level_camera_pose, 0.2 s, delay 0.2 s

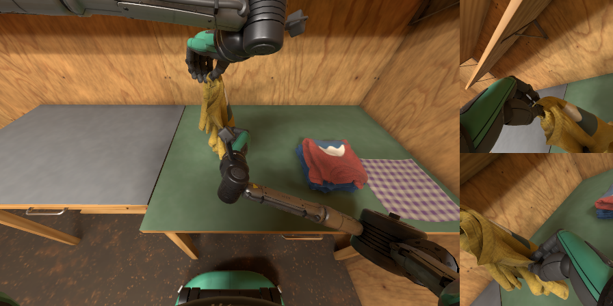R -18 312 383, -55 25 80, 82 1 57, 0, tips 16 39 125, 22 52 126, 3 47 125, -12 47 122, -28 49 109. L -47 156 400, -25 90 35, 50 43 -75, 0, tips 17 -49 123, 21 -63 125, 4 -52 126, -13 -52 122, -28 -54 109. Base. Head 0 40. Camera 1295, 0 74 68, 100 0 0
R495578346445525580582501557000t500500500i500500500m500500500r500500500l500500500 L488539350475590535550543425000t500500500i500500500m500500500r500500500l500500500 B500500500 E500500

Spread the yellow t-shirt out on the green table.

Rt503533484i497480491m502492495 Lt502475486i498515495m501511494 B495500500
